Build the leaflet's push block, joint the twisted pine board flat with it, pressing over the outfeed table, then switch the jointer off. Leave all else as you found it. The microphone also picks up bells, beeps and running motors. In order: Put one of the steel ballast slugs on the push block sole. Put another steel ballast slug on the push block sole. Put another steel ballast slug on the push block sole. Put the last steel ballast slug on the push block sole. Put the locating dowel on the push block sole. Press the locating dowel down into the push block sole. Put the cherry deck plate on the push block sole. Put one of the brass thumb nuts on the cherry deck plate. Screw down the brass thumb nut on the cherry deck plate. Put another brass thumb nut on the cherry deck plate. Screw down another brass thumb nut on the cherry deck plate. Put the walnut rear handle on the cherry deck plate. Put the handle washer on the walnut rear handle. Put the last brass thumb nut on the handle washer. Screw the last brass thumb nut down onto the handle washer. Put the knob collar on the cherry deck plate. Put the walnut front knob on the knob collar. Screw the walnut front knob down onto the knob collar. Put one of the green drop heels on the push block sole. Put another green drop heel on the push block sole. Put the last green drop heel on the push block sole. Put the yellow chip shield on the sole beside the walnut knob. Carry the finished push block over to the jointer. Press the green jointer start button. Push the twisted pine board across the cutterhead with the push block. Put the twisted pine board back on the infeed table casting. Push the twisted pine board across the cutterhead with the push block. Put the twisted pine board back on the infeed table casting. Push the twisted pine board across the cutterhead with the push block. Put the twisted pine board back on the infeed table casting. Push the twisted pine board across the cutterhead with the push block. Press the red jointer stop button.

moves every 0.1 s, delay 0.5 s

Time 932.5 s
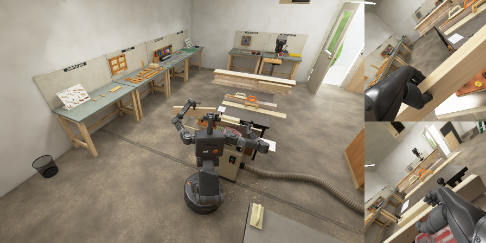C536 R685814661447520583584500554057t515511625i521583626m504583626r488584622l472585609e690787533 L536790717504599513473514405023t516473624i520434626m503435625r487437621l472438609e478793648

L499495497
hold
hold
hold
Lt503448469r501507498l500504499
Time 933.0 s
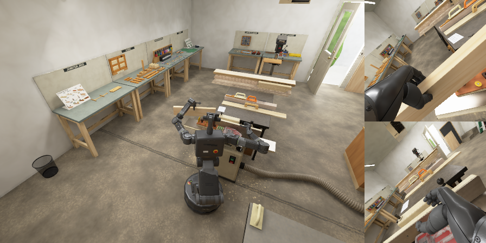C536 R685814661448519583585500553057t515511625i521583626m504583626r488584622l472585609e690787533 L536790717504599513473514405023t516473624i520434626m503435625r487437621l472438609e478793648

hold
hold
hold
hold
hold
